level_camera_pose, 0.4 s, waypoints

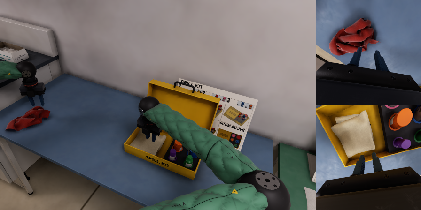R 12 744 710, 7 99 14, 88 0 -48, 22. L -621 764 952, 0 100 0, 98 0 19, 38. Base. Camera 1634, 4 61 79, 100 -6 0
R503686428507599514588500452022 L345691488500600500598500519038 B500500500

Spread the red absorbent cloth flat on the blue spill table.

R503686428507599514588501452022 L346693489500600500581500558038
